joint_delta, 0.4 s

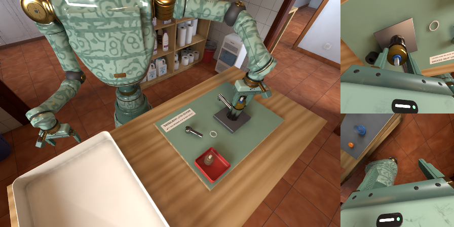R joints 5 -1 13 100 134 126 122, 363 -306 787, 0 0 -100, 0 -100 0, 110. L joints 65 82 -73 88 114 -93 28, 395 551 979, -1 1 -100, -8 -100 -1, 49. Torso joints 401. Base. Camera 828 131 1505, -62 12 -78, 17 99 3

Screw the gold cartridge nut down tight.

R500500500501500500500500 L471500533497504493017490 B500500500
